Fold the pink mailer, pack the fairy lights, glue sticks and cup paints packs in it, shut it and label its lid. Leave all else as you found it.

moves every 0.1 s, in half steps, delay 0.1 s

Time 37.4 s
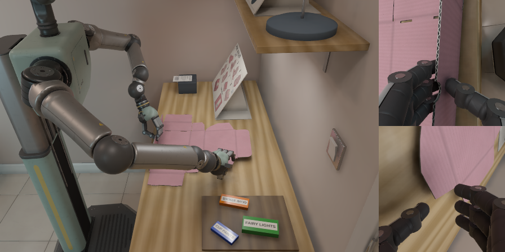C534 R532709487540562567524422558031t500475645i523524647m500524647r477525647e449621403 L457709540537584459410543508000t500512639i523495648m500499646r477503644e420634646

hold
hold
hold
hold
R500500502
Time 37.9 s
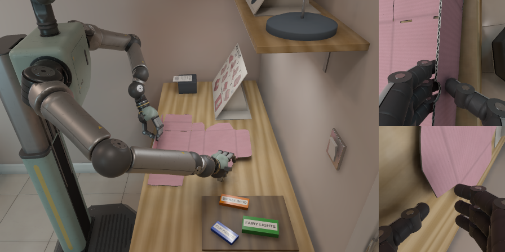C534 R532709488542560568523421556031t500475645i523524647m500524647r477525647e448623402 L457709540537584459410543508000t500512639i523495648m500499646r477503644e420634646

R500500504
hold
R498500502
hold
hold
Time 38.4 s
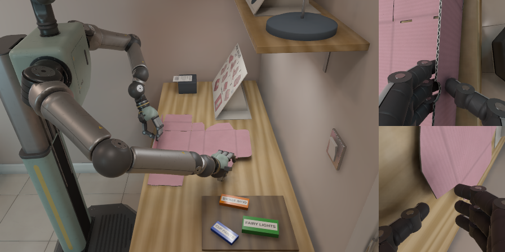C534 R532709488542560568523421556031t500475645i523524647m500524647r477525647e448623402 L457709540537584459410543508000t500512639i523495648m500499646r477503644e420634646

R507508509502498498500
R522520522504494496500
R525524538506492494500e529524546
R516518551509492493500
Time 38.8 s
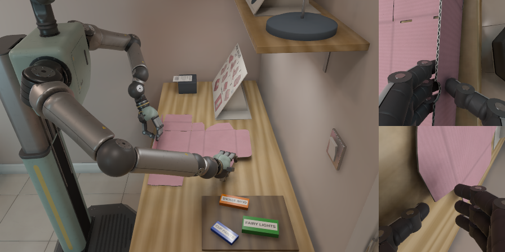C534 R535712491541558570520419555031t500475645i523524647m500524647r477525647e450626406 L457709540537584459410543508000t500512639i523495648m500499646r477503644e420634646

R507508561509492491500
R503500564509492491500
R493492560511490487500
R480486555518488479500
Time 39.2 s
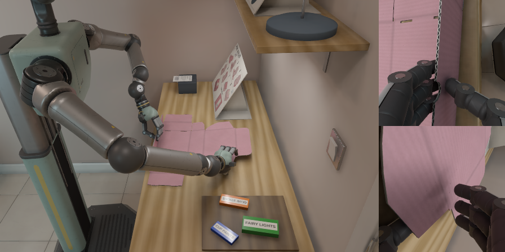C534 R537713505540550577511414550032t500475645i523524647m500524647r477525647e454631414 L457709540537584459410543507000t500512639i523495648m500499646r477503644e420634646

R457480543526484472500
R435468531533482464500
R441472516528486470500
R472486504t500500501
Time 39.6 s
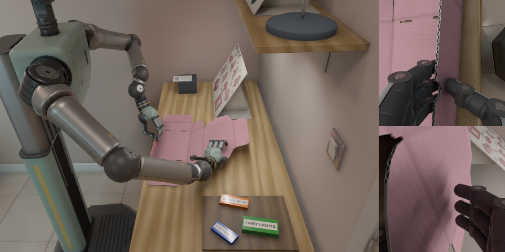C534 R526708512539526589487407533032t500474645i523524647m500524647r477525647e449639414 L457709540537584459410543508000t500512639i523495648m500499646r477503644e420634646

hold
hold
R500500500500500498500m500499500r500499500
R498498500500500496500i500496500m500496500r500495500
